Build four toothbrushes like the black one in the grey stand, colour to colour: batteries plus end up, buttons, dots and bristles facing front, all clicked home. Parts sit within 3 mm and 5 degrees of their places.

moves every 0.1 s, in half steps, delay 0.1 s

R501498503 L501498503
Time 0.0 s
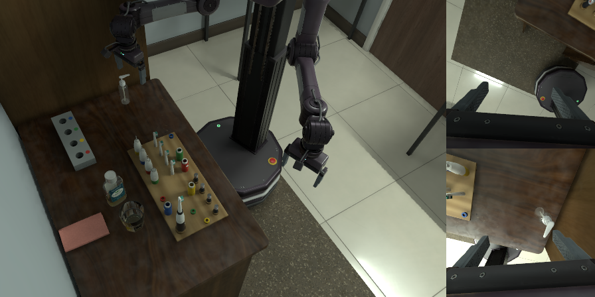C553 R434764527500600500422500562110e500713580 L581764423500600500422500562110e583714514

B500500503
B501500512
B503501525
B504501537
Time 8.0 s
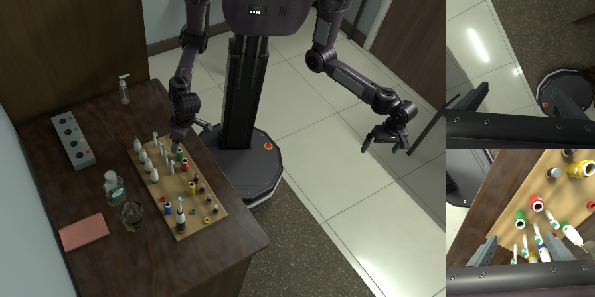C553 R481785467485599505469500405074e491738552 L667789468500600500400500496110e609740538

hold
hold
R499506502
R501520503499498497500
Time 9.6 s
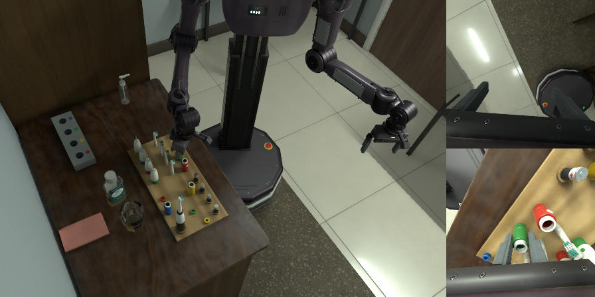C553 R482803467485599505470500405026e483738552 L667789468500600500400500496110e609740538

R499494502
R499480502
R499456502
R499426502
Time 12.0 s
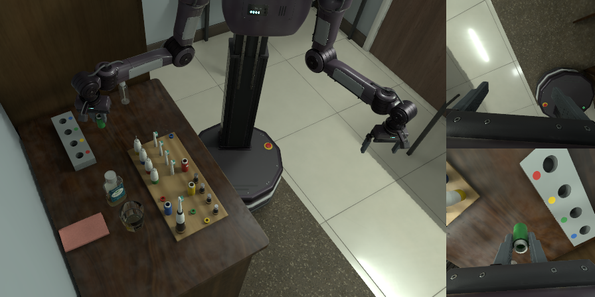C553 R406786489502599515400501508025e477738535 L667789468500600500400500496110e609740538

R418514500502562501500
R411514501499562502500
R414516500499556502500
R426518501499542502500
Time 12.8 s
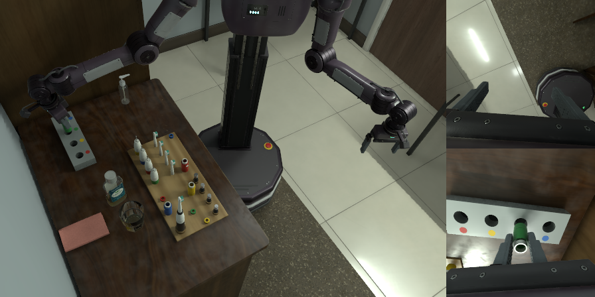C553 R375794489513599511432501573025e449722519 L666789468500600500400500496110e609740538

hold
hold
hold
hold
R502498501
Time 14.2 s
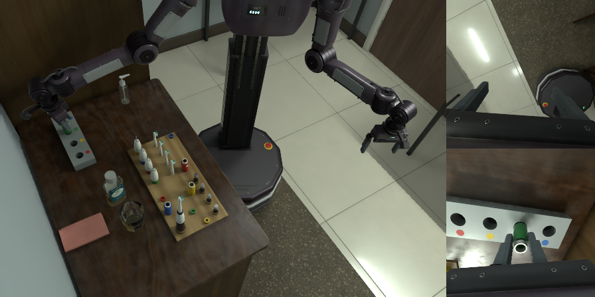C553 R375796489511599511429500570025e449722519 L667789468500600500400500496110e609740538

R503504503
R503504503
R502504501
R502502501
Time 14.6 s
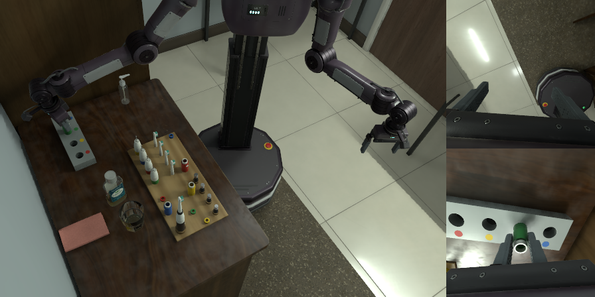C553 R375797489511599511428500570025e449722519 L667789468500600500400500496110e609740538

hold
hold
hold
R501504503
R501514503
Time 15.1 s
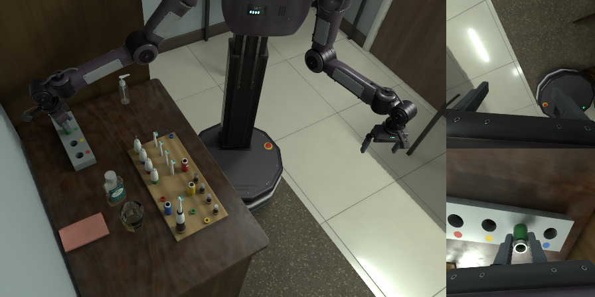C553 R375798489511599511428500570025e449722519 L667789468500600500400500496110e609740538

R502518501
R502518501
R502512501
R502506501498500499515
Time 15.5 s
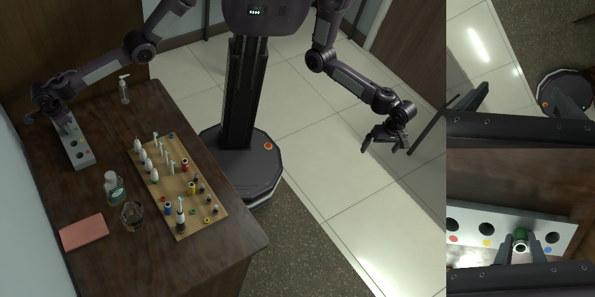C553 R375802489511599511428500570025e447721518 L667789468500600500400500496110e609740538

R501502503
hold
hold
hold
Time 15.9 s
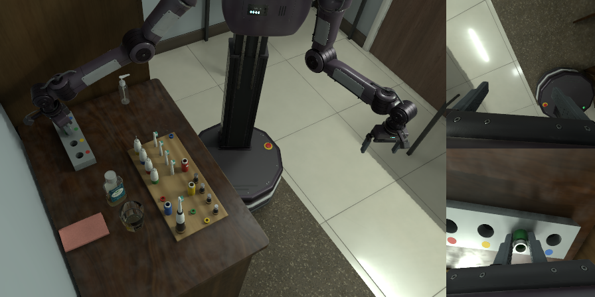C553 R375803488512599510428501570028e447720518 L667789468500600500400500496110e609740538

hold
R505496504
R513490510
R521482517
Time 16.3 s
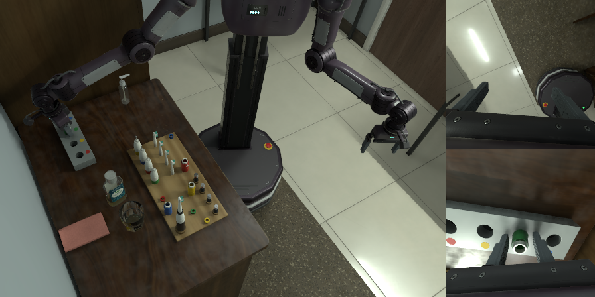C553 R375803489512599510428501570040e447720518 L667789468500600500400500496110e609740538

R538472524499500502500
R557464525497500503500
R578462503493500506500
R591466476493500508500
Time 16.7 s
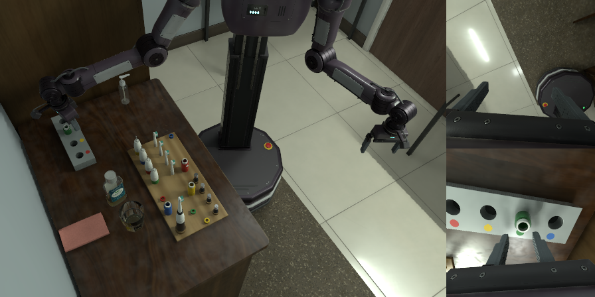C553 R382798493510599509428501570040e459730524 L667789468500600500400500496110e609740538

R598474449492500510500
R595482428489500511500
R591488418487500510500
R586490414487498510500
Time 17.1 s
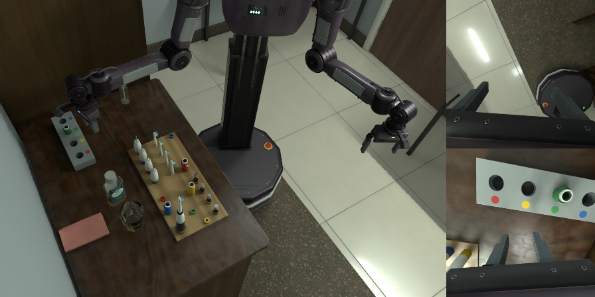C553 R403792483502600502428500570040e478738530 L667789468500600500400500496110e610740538

R584492413489498511500
R584492413489500511500
R583492415491500507500
R583492415491498505500
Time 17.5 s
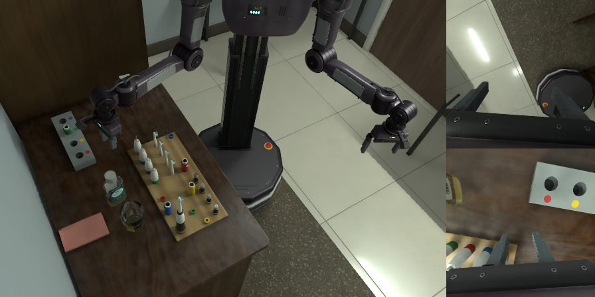C553 R422790464494600494428500569040e487739532 L667789468500600500400500496110e609740538

R586492414
R587492416
R587492421
R592492425501500496500
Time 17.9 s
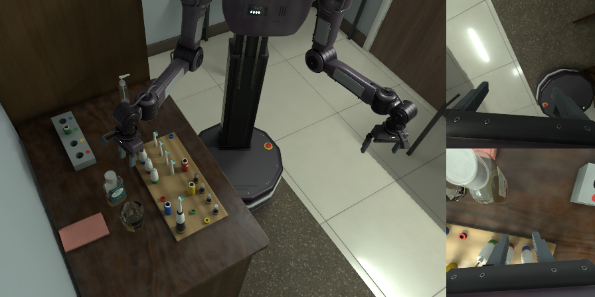C553 R441789445491599491427500569040e487739529 L667789468500600500400500496110e609740538

R598492433504498495500
R605492443507498494500
R611492460507500494500
R615492477505500493500
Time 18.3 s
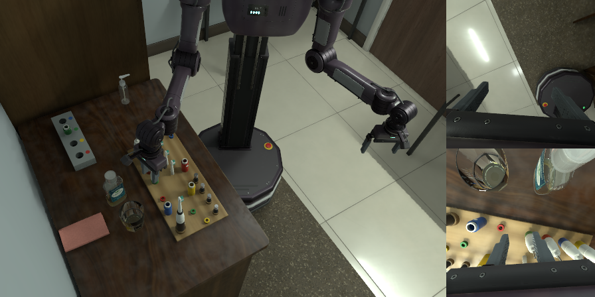C553 R463787430494600494427500568040e486737520 L667789468500600500400500496110e609740538

R612498499506498491500
R604504515505498493500
R579516518504500495500
R555526513503500497500
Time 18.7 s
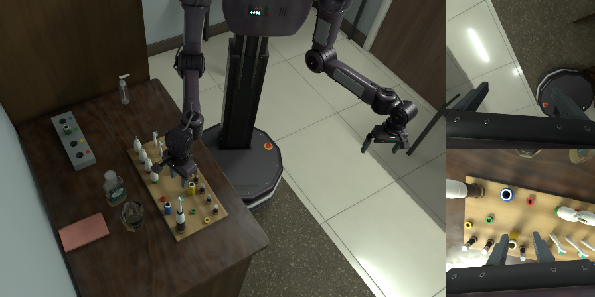C553 R487787428498600498426500568040e490737518 L667789468500600500400500496110e609740538

R529528507
R511522504501500498500
hold
R499502504
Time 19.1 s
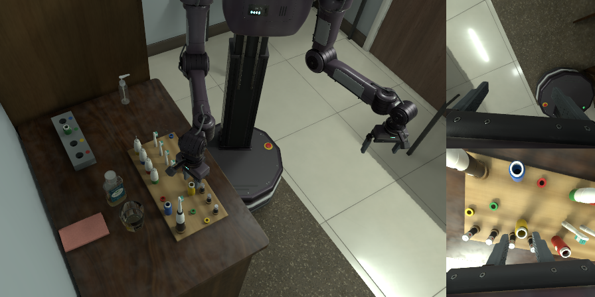C553 R495793430499600500427499568040e494737518 L667789468500600500400500496110e609740538

hold
hold
R497498501
hold
R496498500
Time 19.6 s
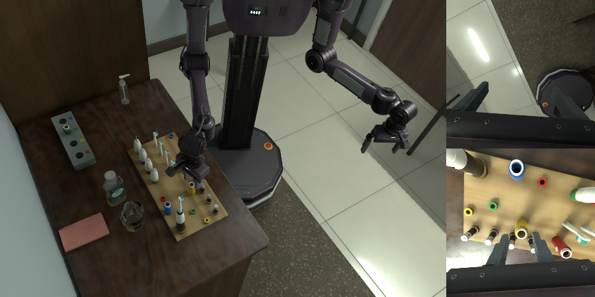C553 R495793430500600500426500568040e494737519 L667789468500600500400500496110e609740538

R495500502
R495500502
hold
hold
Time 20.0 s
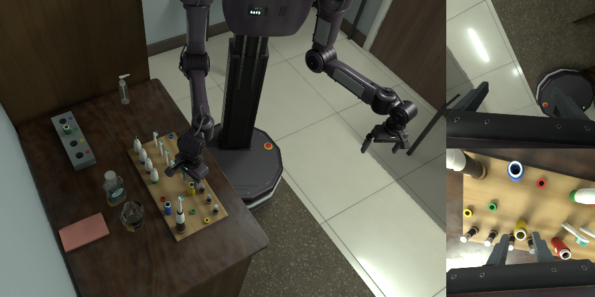C553 R494793430500600500427500568040e494737519 L667789468500600500400500496110e609740538

R501512503
R501528503
R501538503
R501538503
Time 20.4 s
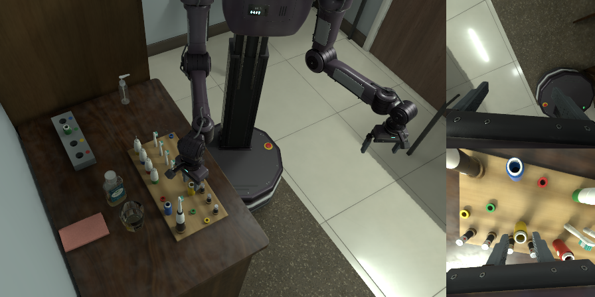C553 R494798430500600500427500568040e495737519 L667789468500600500400500496110e609740538

R499528502
R499516502500500500474
R499508502
hold
